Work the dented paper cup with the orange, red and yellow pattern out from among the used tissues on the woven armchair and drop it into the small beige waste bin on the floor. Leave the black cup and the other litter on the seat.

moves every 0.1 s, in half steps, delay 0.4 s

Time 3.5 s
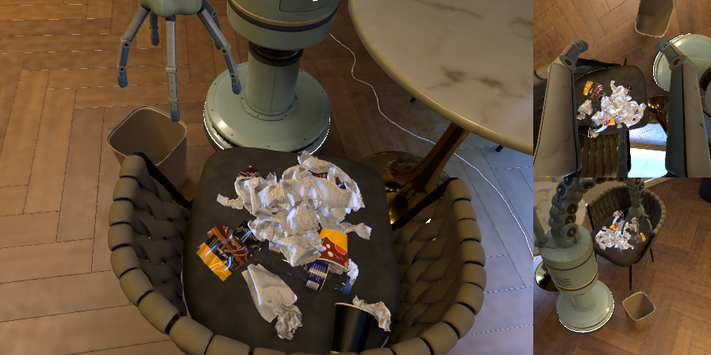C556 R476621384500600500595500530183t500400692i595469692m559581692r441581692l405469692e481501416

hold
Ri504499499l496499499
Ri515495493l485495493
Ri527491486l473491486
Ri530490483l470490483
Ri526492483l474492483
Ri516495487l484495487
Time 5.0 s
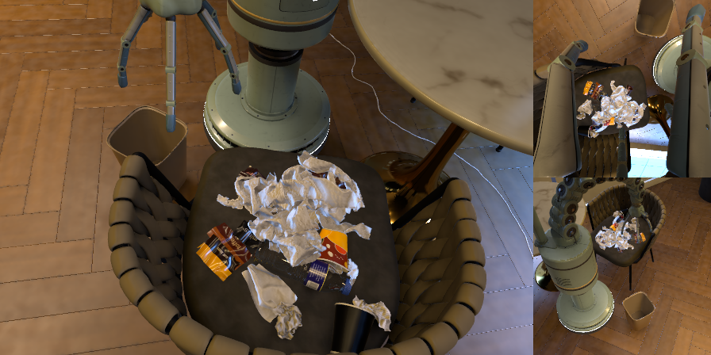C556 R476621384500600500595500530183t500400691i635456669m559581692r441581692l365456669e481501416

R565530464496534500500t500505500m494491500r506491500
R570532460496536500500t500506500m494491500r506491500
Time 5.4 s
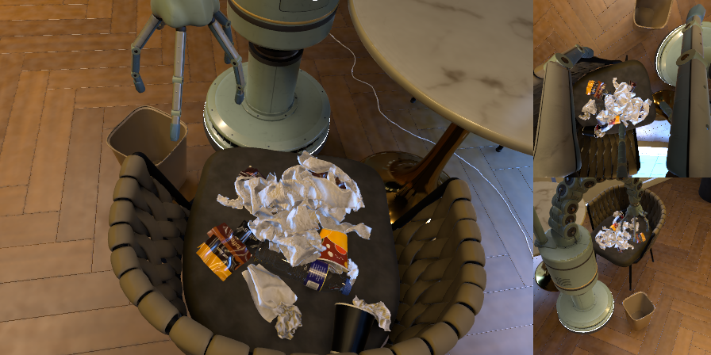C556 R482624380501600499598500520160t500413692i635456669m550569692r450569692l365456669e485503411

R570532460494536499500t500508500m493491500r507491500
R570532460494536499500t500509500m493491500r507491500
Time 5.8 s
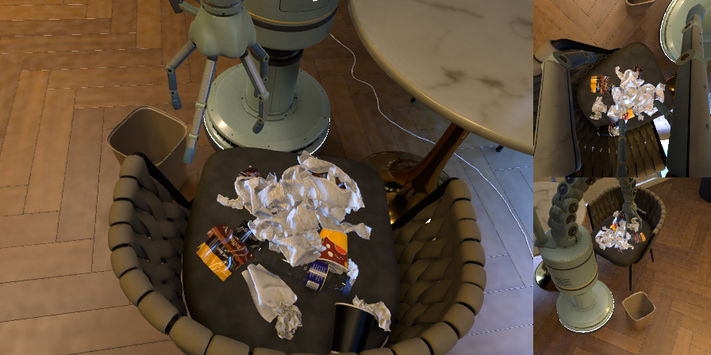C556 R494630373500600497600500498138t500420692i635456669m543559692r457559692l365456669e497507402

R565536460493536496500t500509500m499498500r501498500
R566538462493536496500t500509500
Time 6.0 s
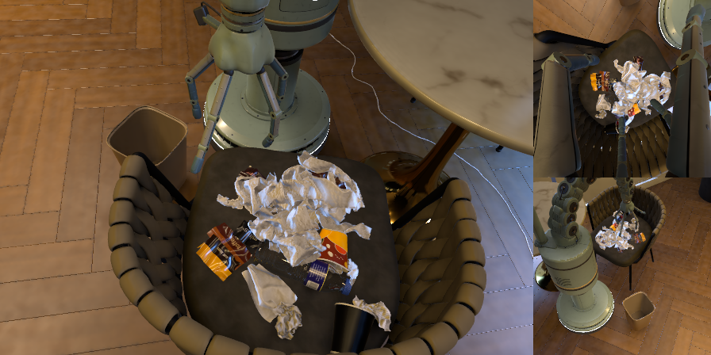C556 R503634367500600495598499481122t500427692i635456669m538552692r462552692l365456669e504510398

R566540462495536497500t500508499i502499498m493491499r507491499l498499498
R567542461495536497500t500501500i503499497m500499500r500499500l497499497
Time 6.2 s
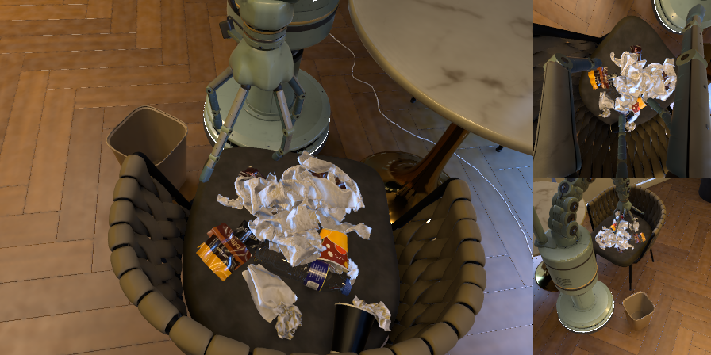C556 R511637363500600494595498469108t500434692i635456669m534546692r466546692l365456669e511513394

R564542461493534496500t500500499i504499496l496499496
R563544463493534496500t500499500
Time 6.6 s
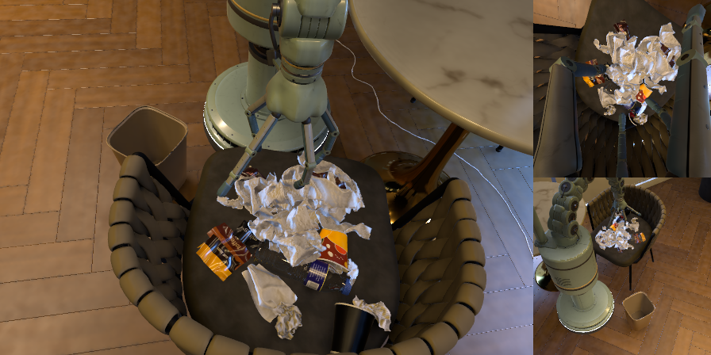C556 R523644356500600491585495447098t500444692i635456669m532544692r468544692l365456669e524521387

R561546464491536495500
R561548464492536493500
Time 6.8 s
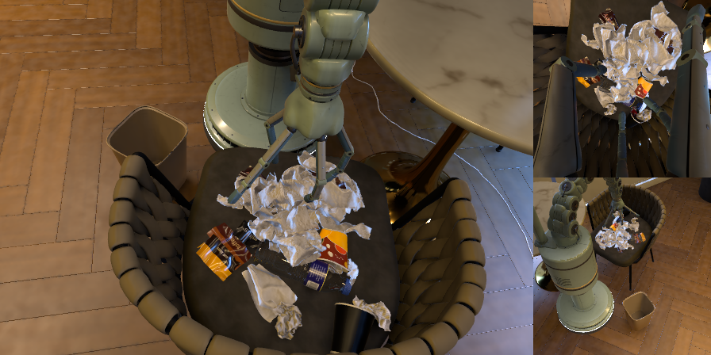C556 R532650350500599490575493434095t500445691i635456669m531543692r469543692l365456668e530526385

R561546464494534494500
R556542468495530497500
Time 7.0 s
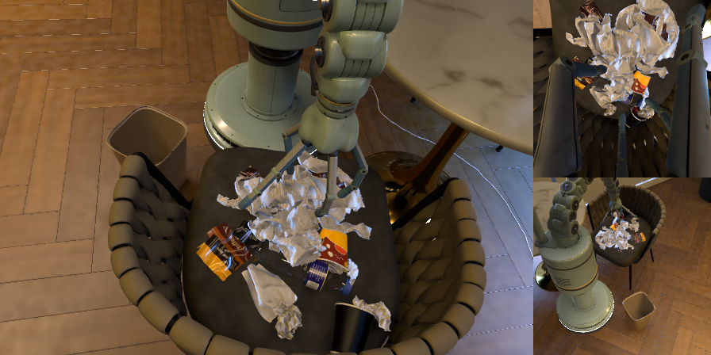C556 R538655346500599489566492425097t500445691i635456669m532544692r468544692l365456668e536532383

R546534473495526497500
R530524480495518497500
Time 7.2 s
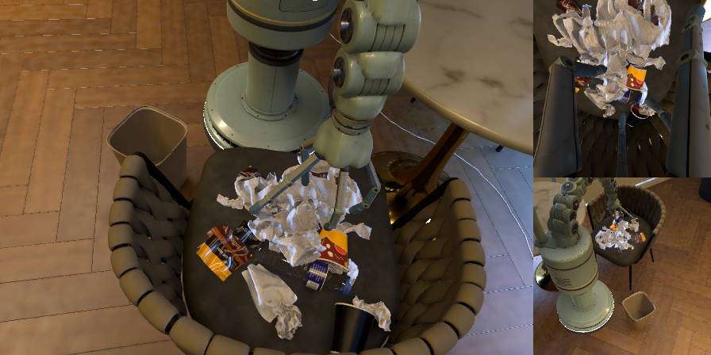C556 R545660342499599487555489417097t500445691i635456669m532544692r468544692l365456668e542538381

R517516487495512497500
R507508492
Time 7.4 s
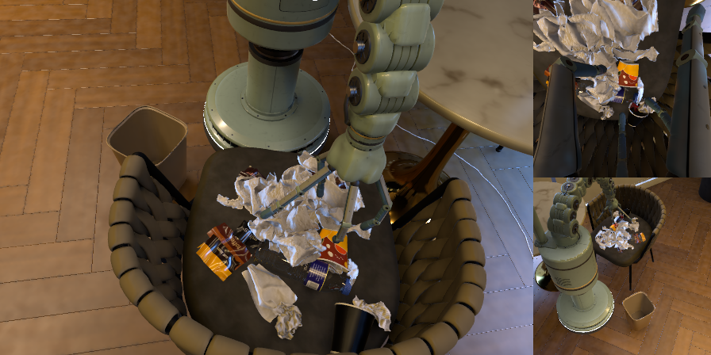C556 R551665338500599486544487411097t500445691i635456669m532544692r468544692l365456668e547544380

hold
R499500502
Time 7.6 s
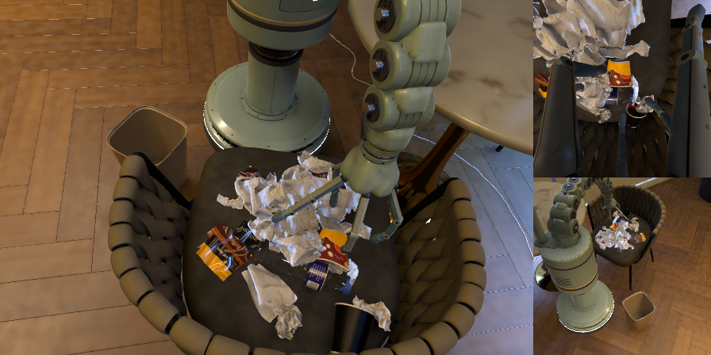C556 R557668336499599485534486407097t500445691i635456669m532544692r468544692l365456668e552549380

hold
hold
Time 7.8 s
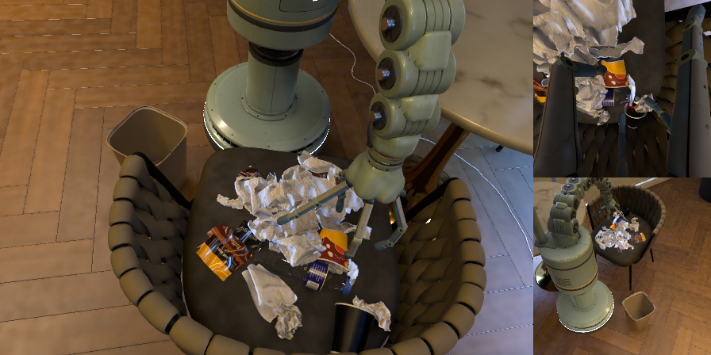C556 R559670334499599483530484406097t500445691i635456669m532544692r468544692l365456668e553552380

R501510498
R502524501
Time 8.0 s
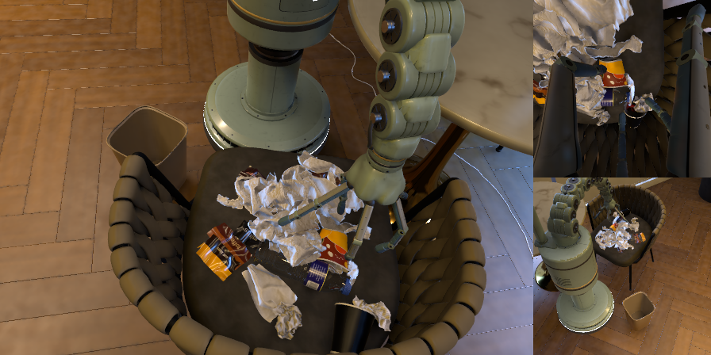C556 R559671334499599483529484406097t500445691i635456669m532544692r468544692l365456668e553552380

R502546504499498502500
R503558506
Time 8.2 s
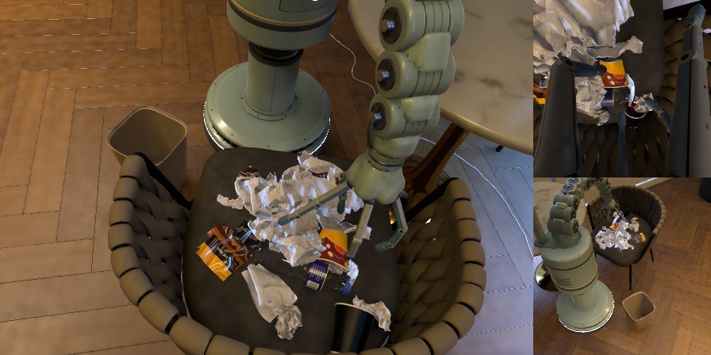C556 R559671334499598483529484406097t500445691i635456669m532544692r468544692l365456668e553552380

R504558505500498500500
R502550504
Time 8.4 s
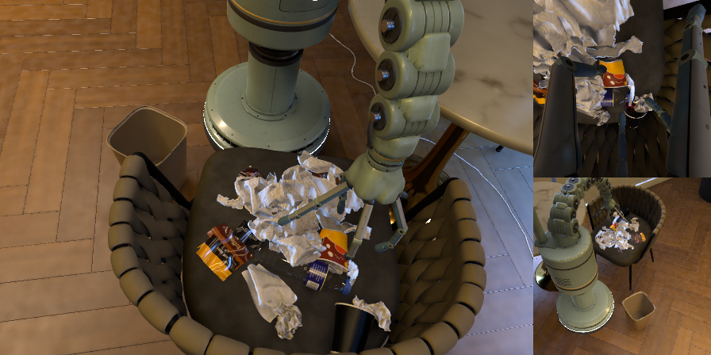C556 R559671334499598483529484406097t500445691i635456669m532544692r468544692l365456668e553553380

R502540501
R501536503
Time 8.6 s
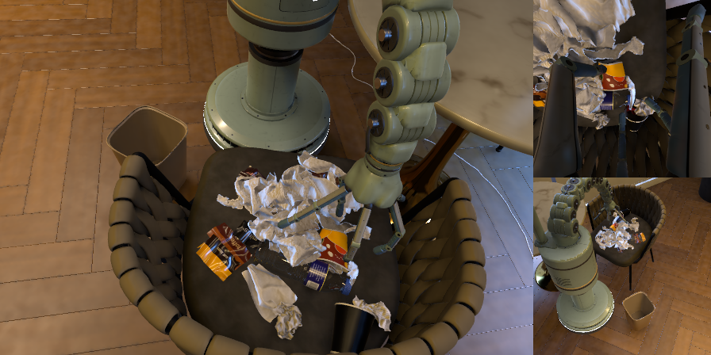C556 R559676334499598483530484406097t500445691i635456669m532544692r468544692l365456668e554557380

R500534500
R500530500
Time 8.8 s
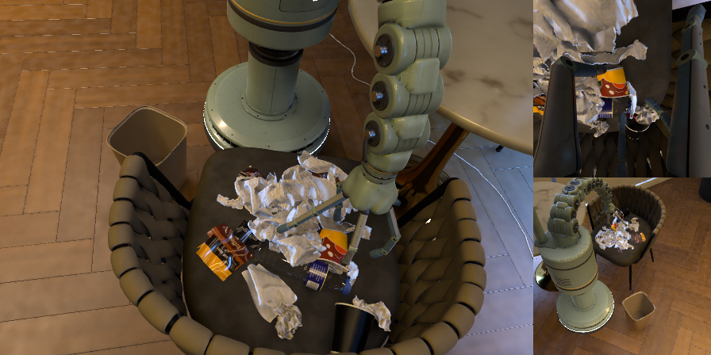C556 R560682335499599483530485406097t500445691i635456669m532544692r468544692l365456668e554563380

R501528503
R501524503
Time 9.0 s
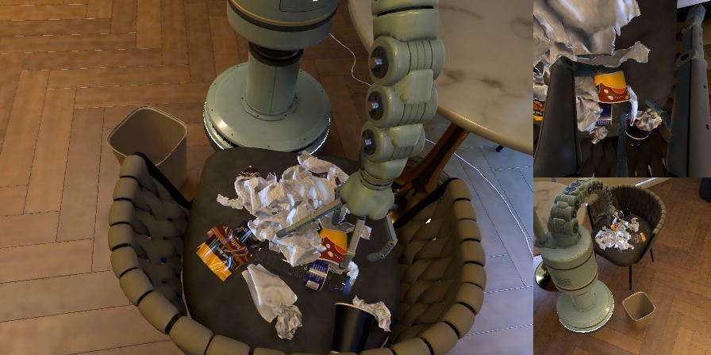C556 R560686335499599483531484406097t500445691i635456669m532544692r468544692l365456668e554568381

R502512504
R503506506t500503501i503499497m498498500r502498500l497499497
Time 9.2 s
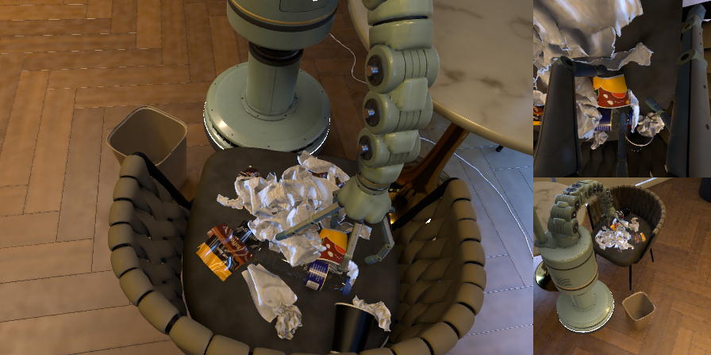C556 R560690335499599483531484406097t500445691i635456669m532544692r468544692l365456668e554572381

R504504509t500508501m495493500r505493500
R505502507t500512501m493490500r507490500
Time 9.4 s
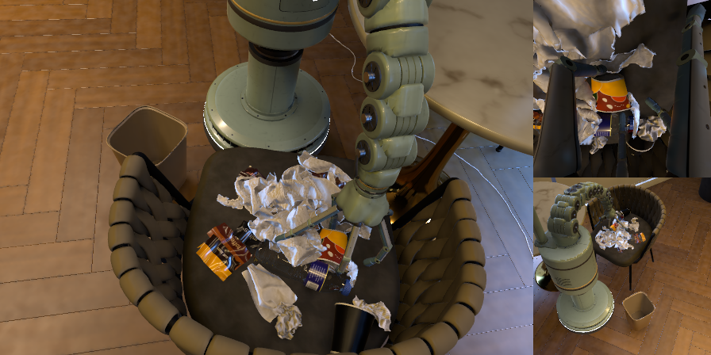C556 R560693335499599483531484406097t500445691i635456669m532544692r468544692l365456668e554575382

R504500505t500512501m493490500r507490500
R502498501t500512500m493490500r507490500
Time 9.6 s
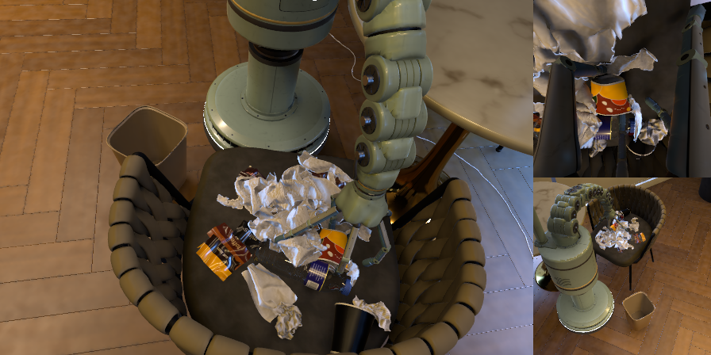C556 R560694335499599484531485406096t500446691i635456669m532544692r468544692l364456668e554577382

R500496500t500512500m493490500r507490500
R500496500t500501499m492490499r500500499
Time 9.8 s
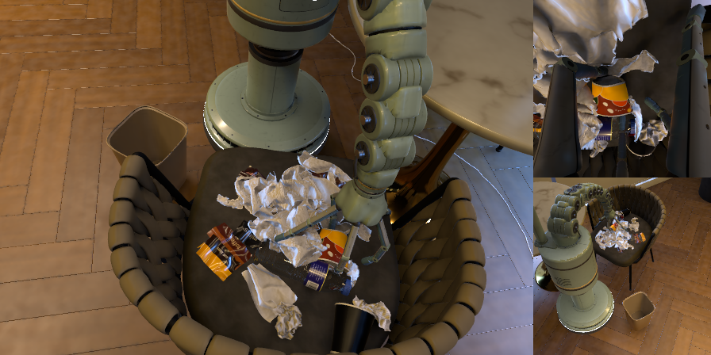C556 R560694336499599484531485406089t500450691i635456669m530541692r470541692l365456668e554576382

R500496500m492490500
R500498500t500506498m499499499r503496498
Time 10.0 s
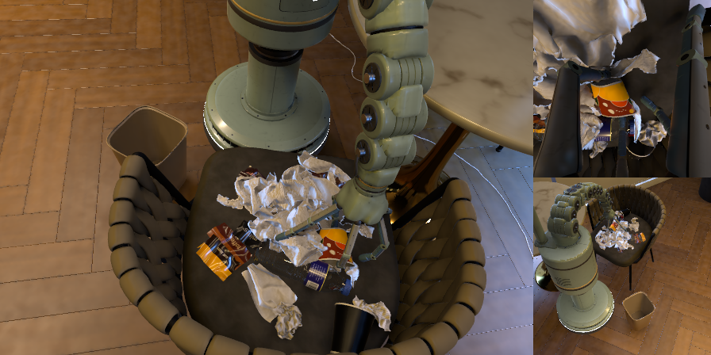C556 R560694337499599483531484406072t500459692i635456669m525534692r475534692l365456668e555575382

Rt500509499i500500499r504494500l500500499
Ri498501501m502503499l502501502
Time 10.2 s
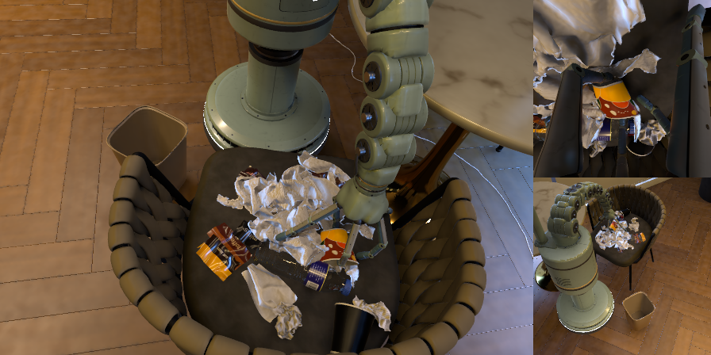C556 R561694337499599483531484406063t500462693i635456669m520528692r477532692l365456668e555575382

R503496499i498501501l502501502
R505488499i501500499r504495499
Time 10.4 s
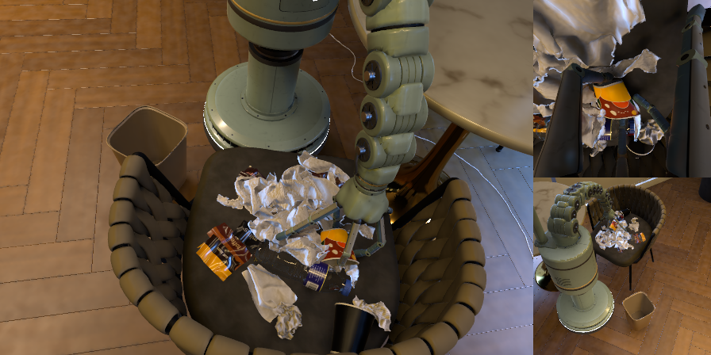C556 R560693337499599483531484406058t500462692i635456669m516522691r476532691l365456668e555574382

R508480498l501500500
R509474496
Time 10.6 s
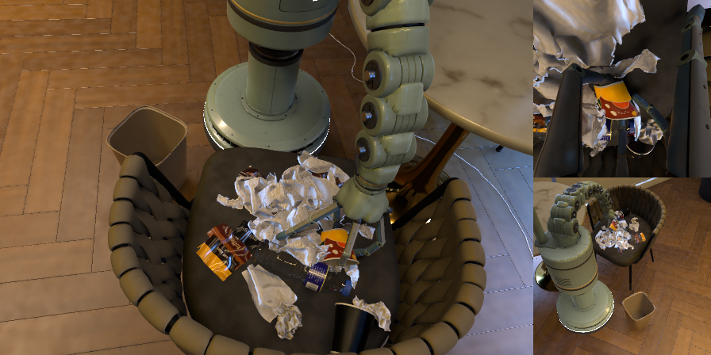C556 R560693337499599483531484406056t500464692i634456670m516522691r477532691l366456669e555574382

R509468496
R507460500l506502504
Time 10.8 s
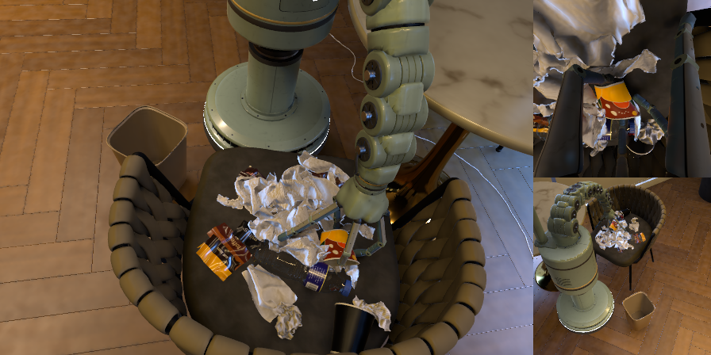C556 R561693337499599483531484406056t500465692i627459675m517523690r477532692l368457672e555574382

R506450506
R504442509
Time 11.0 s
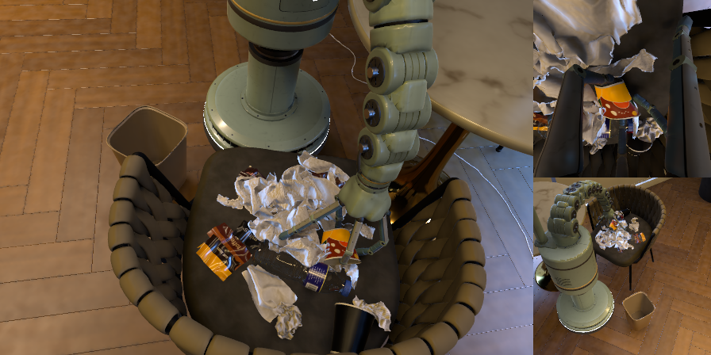C556 R561692337499598483531484406056t500465692i626459676m517523690r477532692l368457672e556572382

R503434506
R501436510
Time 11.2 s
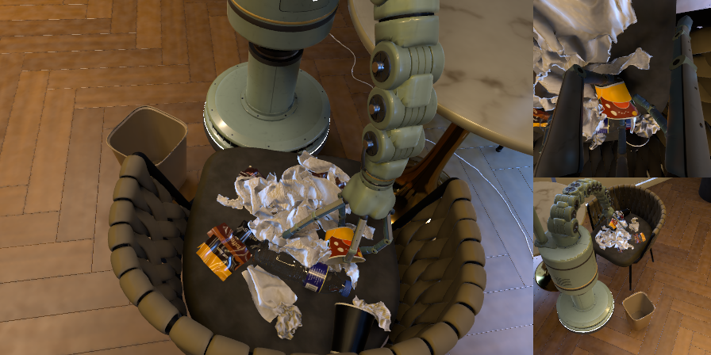C556 R562688336499598482531483406056t500465692i626459676m517523690r477531692l370458672e556569381

R501442505
R500462507
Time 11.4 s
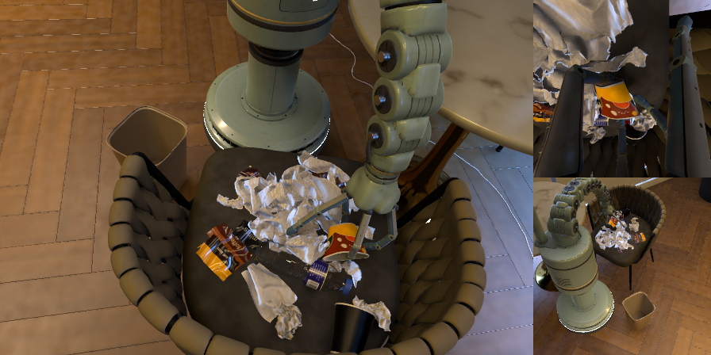C556 R563683337499598482531483406055t500466692i626459676m517523690r477531692l374459676e557563381

R501478498
R500492500
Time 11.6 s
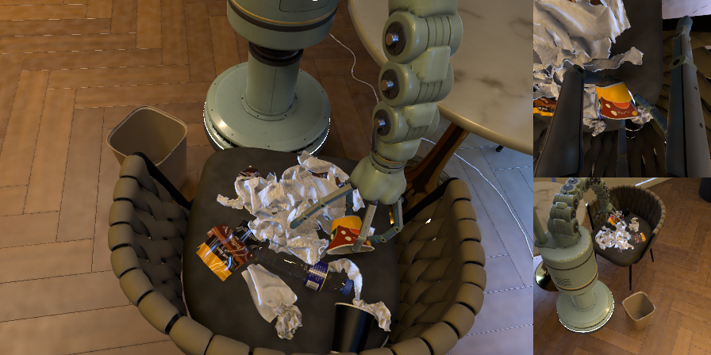C556 R563676338499598482531483406055t500466692i626459676m517523690r477531691l375460676e557556382

hold
hold
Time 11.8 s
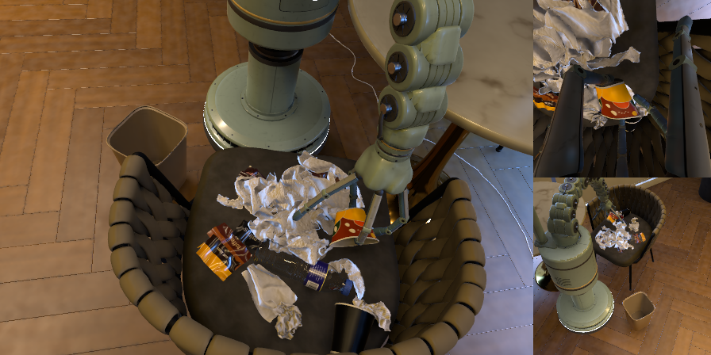C556 R564670339499598482531483406055t500466692i626459676m517523690r477531691l376460676e557549382

hold
R491500507500502500500t500506498i504499497m499499500r504495499l502501502
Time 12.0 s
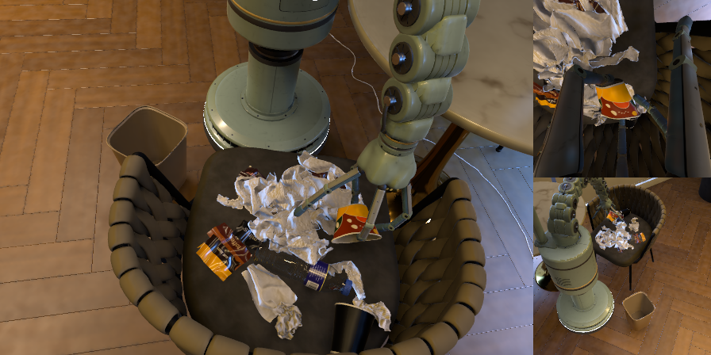C556 R564667339499598482531483406055t500466692i626459676m517523690r477531691l376460676e557547382

R480498514500506500500t500507498i502499498m499498500r504494499l504501504
R460498528501514498500i501500499l506502504
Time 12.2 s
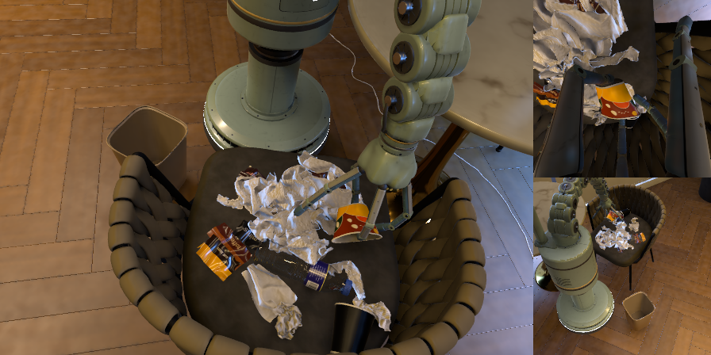C556 R564667339499598483531484406055t500466692i626459676m517523690r477531691l376460676e557546382

R443496541503520499500l505502503
R426494554503524499500i495502504
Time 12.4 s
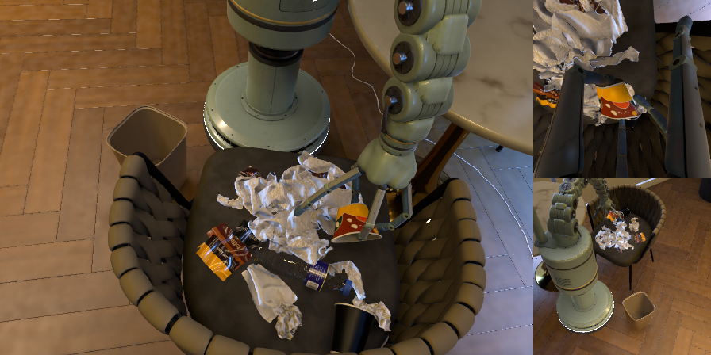C556 R564667339499598483531484406055t500466692i626459676m517523690r477531691l376460676e557546382

R419494564504526498500i494502504l502501501
R414494568504528498500
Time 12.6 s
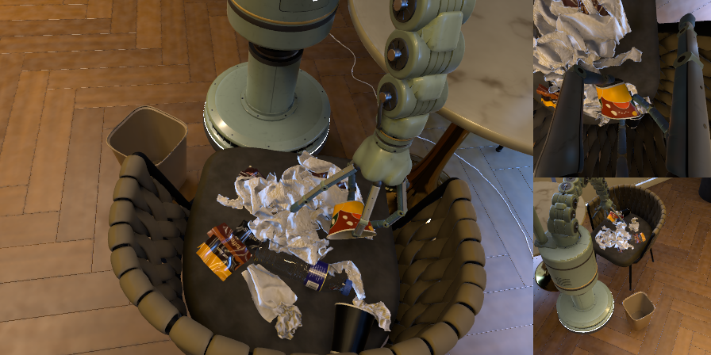C556 R561667341499598483528484405054t500467691i628459675m516522690r477531691l378460679e556545382

R412492562502530497500
R410496566504530498500i496501503l501500501
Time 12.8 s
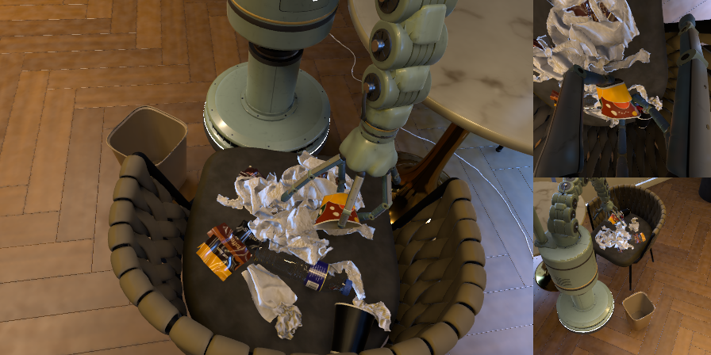C556 R554666346498599483520484403053t500467691i627459675m516521690r478531691l382462681e552543383

R410496566505530496500i495502503
R413494565505530496500
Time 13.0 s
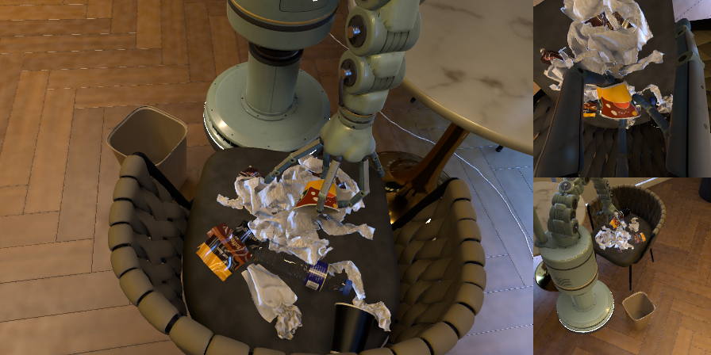C556 R545666353498599484510484402053t500467691i622460679m516521690r478531691l383462682e546540384

R413494565504530498500
R412498567504530498500
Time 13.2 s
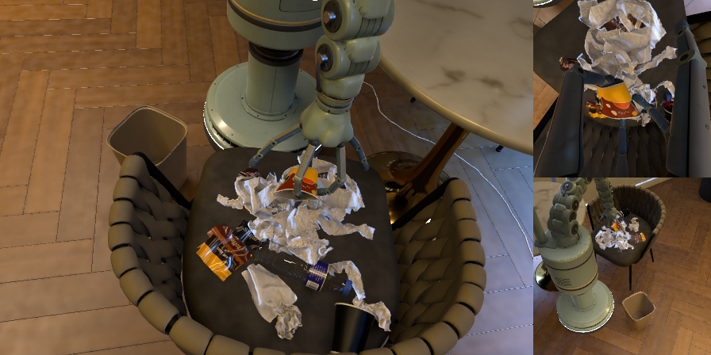C556 R536665360497599484499484401053t500467691i621461679m516521690r478531691l384462682e539537386

R411500564504528498500
R412504567504528498500
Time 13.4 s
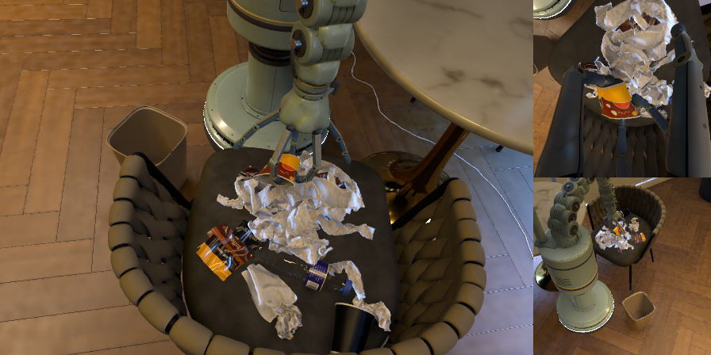C556 R527664367497599485488485402053t500467691i617462682m516521690r478531691l384462683e532535388

R413504565503530499500
R412506567504530498500
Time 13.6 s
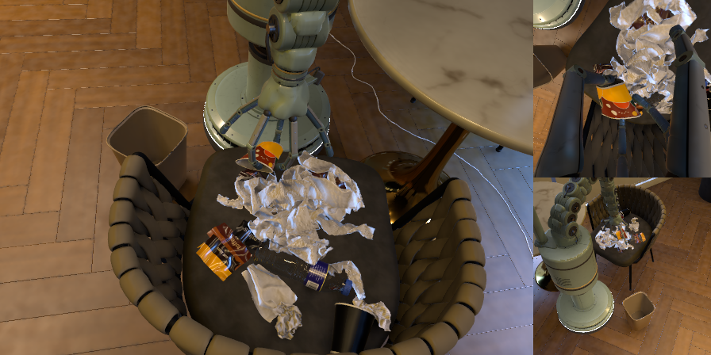C556 R518664374496599487477486404053t500467691i616462682m516521690r478531691l384462683e525534390

R415510570504528498500
R416512569503528499500
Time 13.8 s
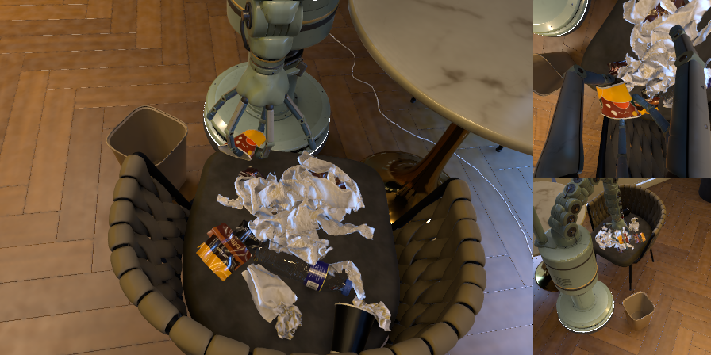C556 R508664381496599488467488406053t500467691i616462682m516521690r478531691l384462683e516533392

R415514566502528501500
R414516568503528499500
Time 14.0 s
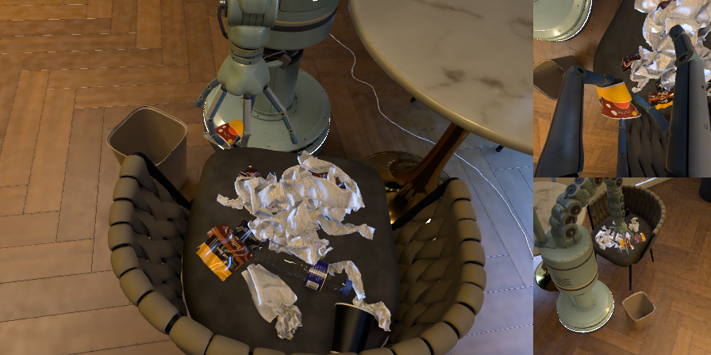C556 R499665388496599489457489410053t500467691i616462682m516521690r478531691l384462683e507534395

R416520569504528500500
R417522567504528500500
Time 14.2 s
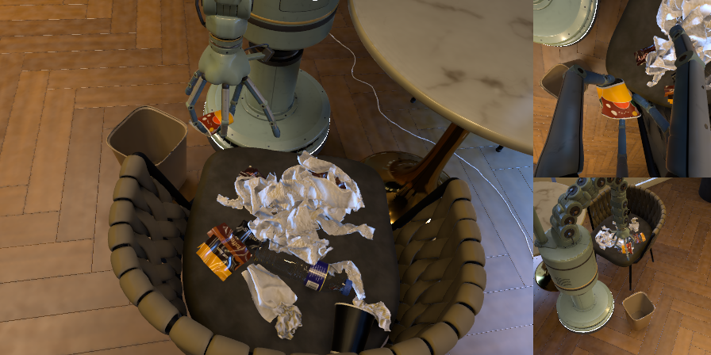C556 R490666396496600491448490415053t500467691i616462682m516521690r478531691l384462683e497535399

R418524568502528501500
R417526570502528501500
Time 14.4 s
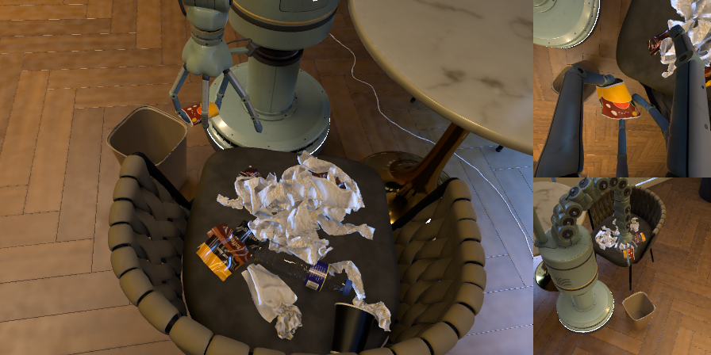C556 R481667403496600492440491421053t500467691i616462682m516521690r478531691l384462683e488536404

R420526569503528502500
R420528569504526500500
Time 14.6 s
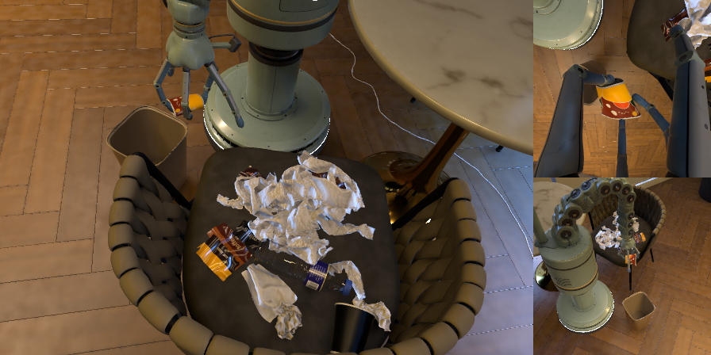C556 R472669410496600493432492427053t500467691i616462682m516521690r478531691l384462683e478538409

R419528566502526501500
R421538563502526501500
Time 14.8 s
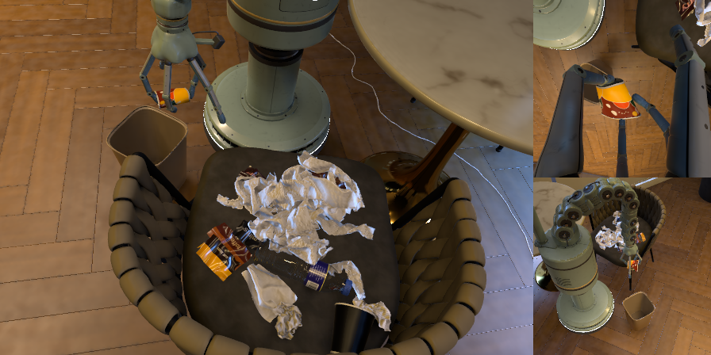C556 R463672417496600494425493435053t500467691i616462682m516521690r478531691l384462683e468540416

R431550562503526502500
R442564547503520502500
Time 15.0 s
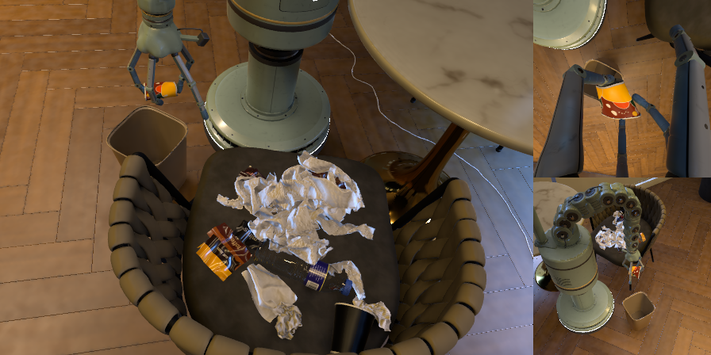C556 R457674423496600495420494441053t500467691i616462682m516521690r478531691l384462683e459543423

R457570533502514501500
R475560515501508503500
